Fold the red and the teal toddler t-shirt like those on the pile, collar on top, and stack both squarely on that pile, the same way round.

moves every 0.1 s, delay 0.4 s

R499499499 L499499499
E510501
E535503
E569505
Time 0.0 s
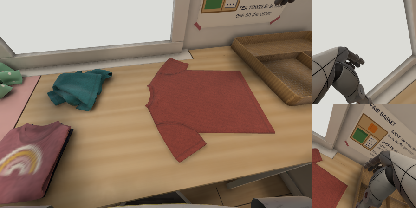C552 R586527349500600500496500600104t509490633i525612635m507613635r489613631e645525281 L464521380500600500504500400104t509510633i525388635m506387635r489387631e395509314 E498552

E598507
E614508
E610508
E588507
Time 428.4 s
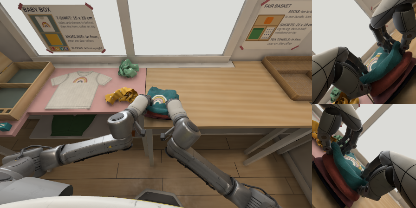C552 R519640353503585552474451583008t516537635i525561636m506561636r489560632e586639251 L490640358516585551458552426016t516467634i525435635m506435635r488440632e391622279 E509552

Rt503522493i497489496m499492496 L501498499t501495500i500505500m500506499
Rt505539484i495482491m499489493 Lt501494500i500506500m500506499
R501499499t507550473i493475486m498485490 Lt501493500i499507499m500507499
Rt507548474 Lt501497499i499508498
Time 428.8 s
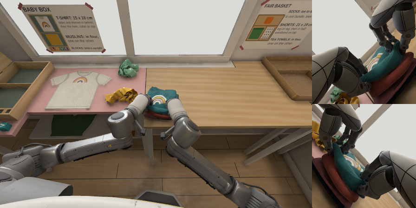C552 R519640353503585552474451583006t516535636i526557636m507557637r489554632e586639252 L491640358516585551458552426008t516464634i525439636m507440636r488447632e391621281 E509552

Rt507547474 Lt503478493i497513495m499508496
Rt507547474 Lt505461483i495521491m498513493
Rt507547474 Lt507450473i493527486m498516490
Rt507547474 Lt507451474
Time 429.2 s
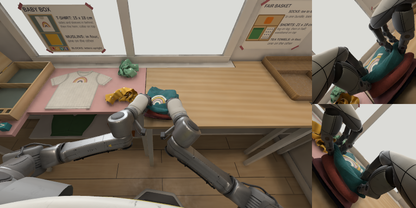C552 R519640353503585552474451583003t517539635i524557636m510559637r489552632e586639252 L491640358516585551458552426005t516464636i525443637m507444637r488449632e391621281 E509552

Rt507547474i493473486m495481490 Lt507452474
Rt507547474 Lt507452474
Rt507547474 Lt507452473m498518490
Rt507546474 Lt507452473
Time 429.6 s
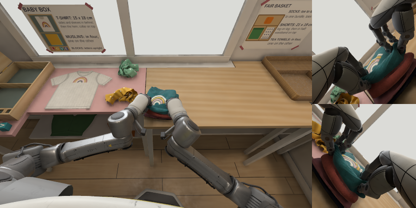C552 R519640353503585552475451583002t517539635i526557636m511559637r489552632e586639252 L491640358516585551458552426002t516462635i525444636m506444637r488449632e391621281 E509552

Rt507546474 Lt507452473
Rt507545475 Lt507452473
R500498499t507545475 L500498499t507452473
R501495500t507545475 L501495500t507452473
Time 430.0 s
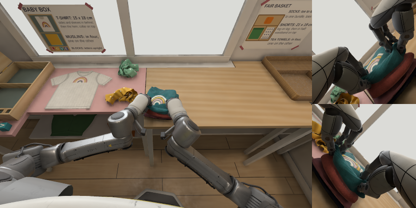C552 R519640353503585552475451583001t517541635i526558636m504558637r489552632e586639252 L491640358516585551458552426002t516462635i525444636m506443637r488449632e391621281 E509552

R501491501t507546475 L501491502499500500500t507452473
R501487503t507546475 L501486503t507452473
R501484505499500500500t507545475 L501483504t507452473
R501481506t507545474 L501481506499500501500t507452473
R501480507499500500500t507545474e501493520 L502480508498500501500t507452473
